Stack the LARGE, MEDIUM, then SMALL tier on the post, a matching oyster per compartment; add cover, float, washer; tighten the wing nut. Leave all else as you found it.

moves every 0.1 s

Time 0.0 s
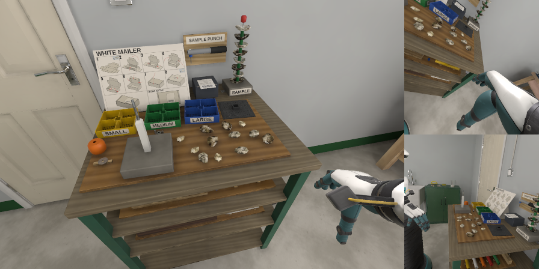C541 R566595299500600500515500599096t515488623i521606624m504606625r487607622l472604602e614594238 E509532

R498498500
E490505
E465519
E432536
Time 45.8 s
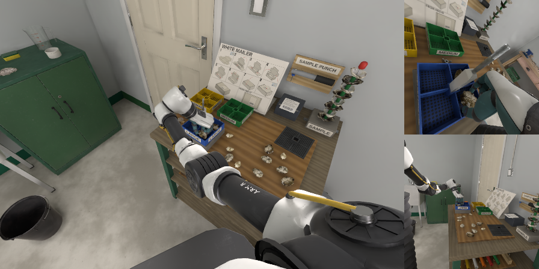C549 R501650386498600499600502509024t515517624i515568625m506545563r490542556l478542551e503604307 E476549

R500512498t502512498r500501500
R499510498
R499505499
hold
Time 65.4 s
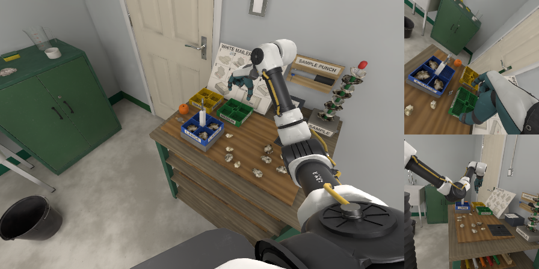C549 R539613402502600506425497566051t515502624i515591626m507544574r490540566l479539559e565600315 E476549

R542544471494487503500
R542544471495491502500
R542543471
R541543471498499500500
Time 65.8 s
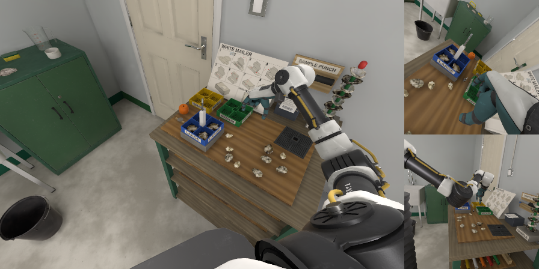C549 R553628393499600501418499557051t515502624i515591626m507544574r490540566l479539559e587597303 E476549

R541543470498500499500
R541543471499500498500
R541543471
R537539474499500499500
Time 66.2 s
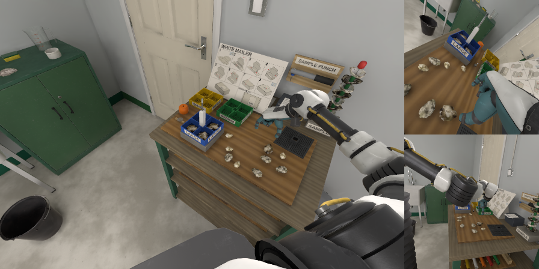C549 R571647381501600500418501557051t515502624i515591626m507544574r490540566l479539559e602588292 E476549

R532532478
R521521486
R510510492
hold
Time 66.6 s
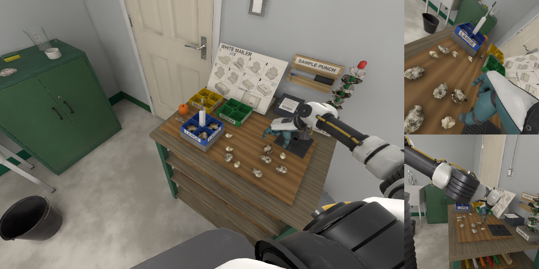C549 R578655376501600499418502557051t515502624i515591626m507544574r490540566l479539559e606584288 E476549

R499498499
hold
hold
hold
R494504497500499500500t500506500i500497499
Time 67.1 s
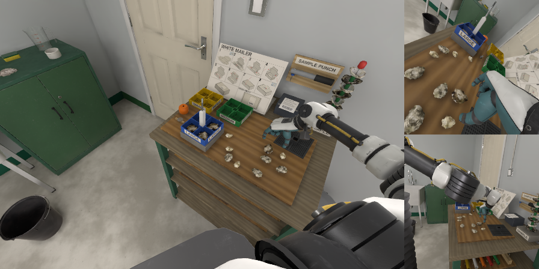C549 R578655376501600499418502557051t515502624i515591626m507544574r490540566l479539559e606584288 E476549

R490510495500497500500
R488516495500496500500i500496500
R490519496t500505500i500494500
R494519497t500505500i500493500
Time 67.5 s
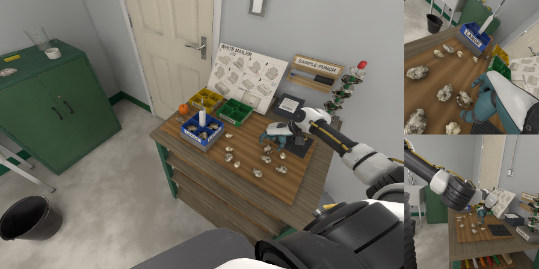C549 R575660375501600499416502554042t515508624i516586625m507544574r490540566l479539559e603591287 E476549

R497517498
R499509499501499500500t500504500i500495500
R499503500t500503500i500495500
Rt500503500i500495500
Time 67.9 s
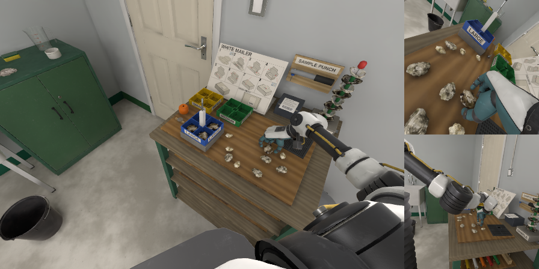C549 R574665374501600500415501553033t515513624i516578625m507544574r490540566l479539559e600595287 E476549

Rt500503500i500495500
R499498499t500504500
Rt500504500i500496500
Rt500504500i500496500
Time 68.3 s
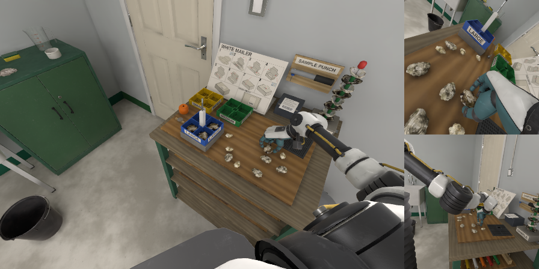C549 R574665374501600500415501553026t515517624i516573625m507544574r490540566l479539559e600595287 E476549

Rt500504500
Rt500504500i500496500
Rt500502500i500499500
Rt500506499i500494499m500500499r500500499l500500499
Rt501510498i501490498m500500497r500500497l501500497
Rt500511498i501489498
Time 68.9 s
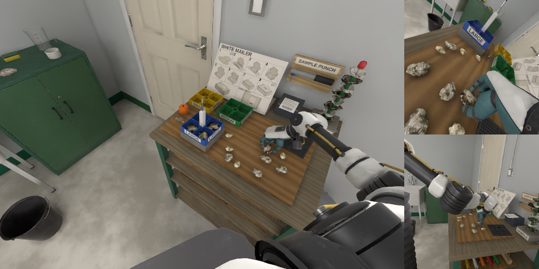C549 R574665374501600500415501553023t515520624i515571625m507544573r490540565l479539558e600595287 E476549

Rt500512498i501488498m500500497r500500497
Rm500500497r500500497l501500498
Rm500500497l500500498
Rm500500497r500500497l500500498
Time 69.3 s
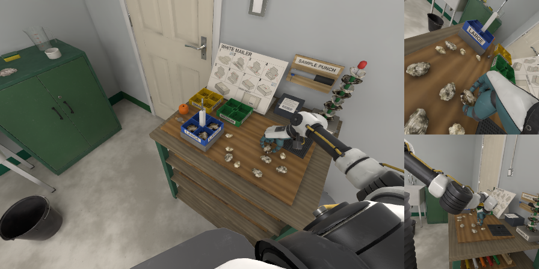C549 R574665374501600500415501553022t515520624i515571625m507544569r491540561l479539555e601595287 E476549

R499493499m500500497r500500497l500500498
R499483499
R494476499500498500500m500500497r499501498l500501498
R486475499500496500500
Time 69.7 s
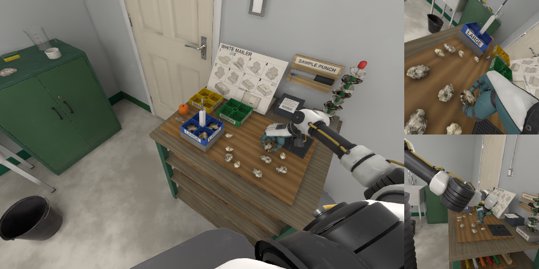C549 R574662374501600500415501553022t515520624i515570625m507544566r491540559l479539553e603591287 E476549

R475479500500493501500
R466482503500490500500m500501498r500501499l500501499
R463487507500490500500
R465491511500492499500
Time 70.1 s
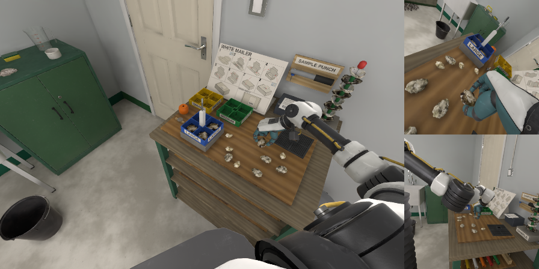C549 R563654375501600500410501543023t515520624i515570625m507545563r490541557l478541552e599594290 E476549

R474494511500495499500r500501499l500501499
R486497506
R496498502500499500500
hold
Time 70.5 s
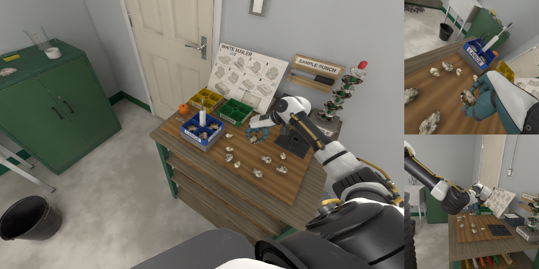C549 R557653378502600500408502539023t515520624i515570625m507545563r490542556l478542551e593601293 E476549

hold
hold
B506499500
B517498499
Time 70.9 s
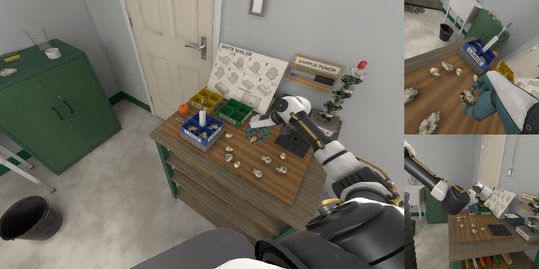C549 R557653379501600500408501539023t515520624i515570625m507545563r490542556l478542551e592601294 E476549

B529498498
B536497498
R496501504 B539497498
B536497498
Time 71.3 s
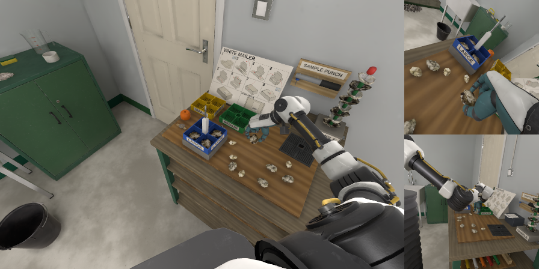C549 R557653379501600500408501539023t515520624i515570625m507545563r490542556l478542551e591601294 E476549

B528498498
B516498499
hold
hold
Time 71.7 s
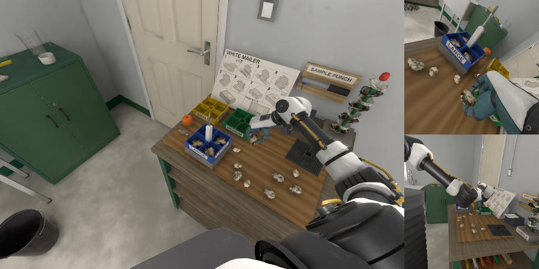C550 R557654377502600499408502539023t515520624i515570625m507545563r490542556l478542551e595600290 E476549

hold
hold
hold
hold
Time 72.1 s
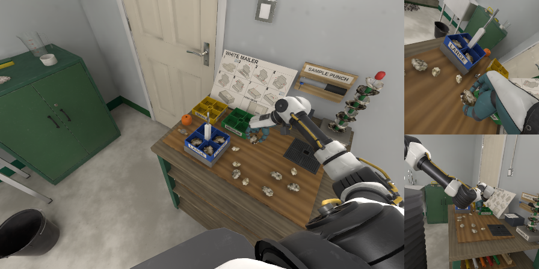C549 R557653379501600500408501539023t515520624i515570625m507545563r490542556l478542551e592601294 E476549

hold
hold
hold
R489492506500498500500
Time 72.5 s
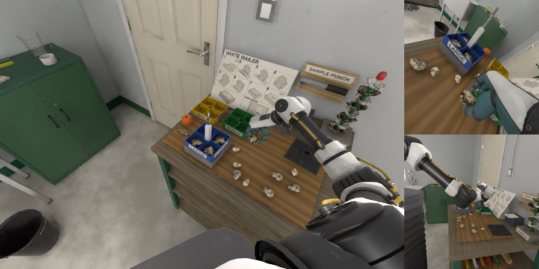C549 R557653378501600500408501539023t515520624i515570625m507545563r490542556l478542551e592601293 E476549

R478486514500495500500
R464481522500491500500
R457480524500488499500
R451480523500485499500
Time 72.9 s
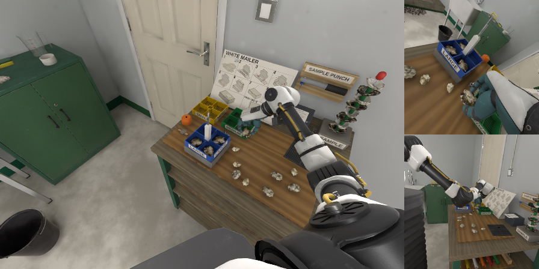C549 R546648385501600500404501529023t515520624i515570625m507545563r490542556l478542551e578606303 E476549

R448482519500483499500
R445485514500482499500
R442489509500482500500
R442494503500483500500
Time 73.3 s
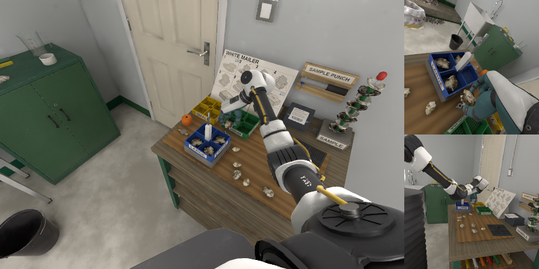C549 R526643392502600500400502507023t515520624i515570625m507545563r490542556l478542551e554605315 E476549

R445498498500485500500
R451501494501489500500
R461502492501492500500
R476502494
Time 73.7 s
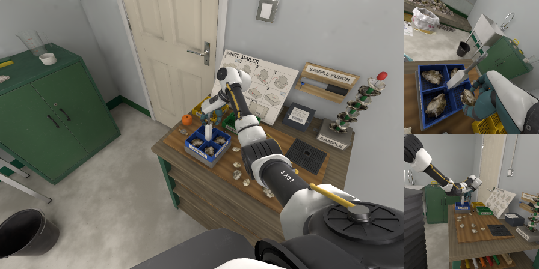C549 R507643391502600501400502490023t515520624i515570625m507545563r490542556l478542551e539604318 E476549

hold
hold
R501498498500500501500
R500498498
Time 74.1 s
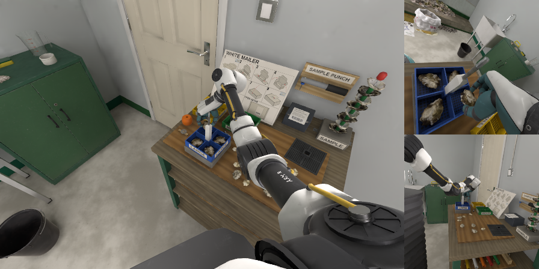C549 R504644390502600501401502489023t515520624i515570625m507545563r490542556l478542551e537604318 E476549

hold
hold
R500503497
R501509496
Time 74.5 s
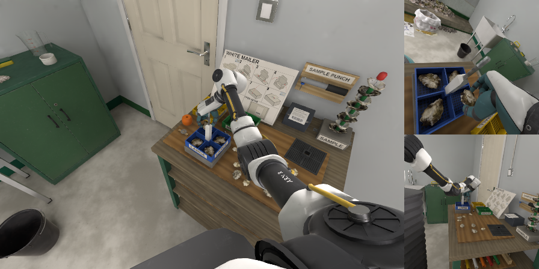C549 R505645390502600500401502489023t515520624i515570625m507545563r490542556l478542551e537604318 E476549

R502513496
R501514497
R500514498
R500515498
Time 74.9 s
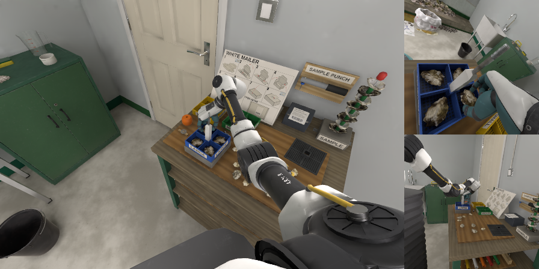C549 R505651389501600500401501489023t515520624i515570625m507545563r490542556l478542551e537606317 E476549

R500512499
R500510498
R499505499t499511498i502488497r500501500
hold
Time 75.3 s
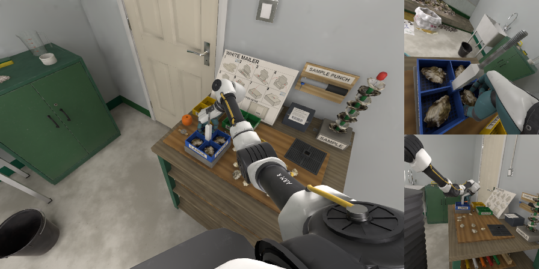C549 R505655390502600500401502489023t515520624i515570625m507545563r490542556l478542551e537606317 E476549

hold
hold
Rt500506499i501494499
Rt501500500i499500500
Rt500498500i500502500
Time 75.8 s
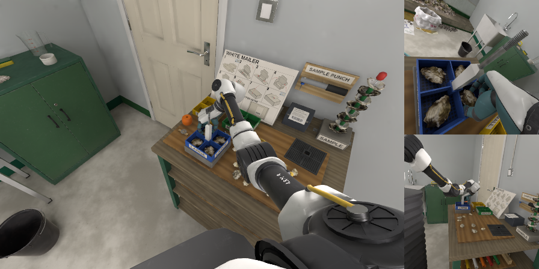C549 R505655390502600501401502489024t515519624i515571625m507545563r490543556l478542551e536606317 E476549

hold
hold
R500498498
R500492498
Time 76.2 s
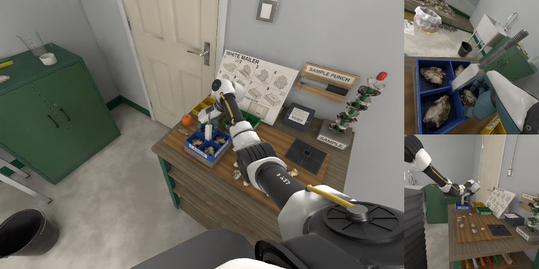C549 R505655390502600501401502489025t515518624i515572625m507545563r490543556l478542551e536606317 E476549

R500483498t500499500
R500476500i500501500m500500501
R499474501t500501500m500499505r500500503l500499501
R499479501i500502500m500498507r500499504l501498505
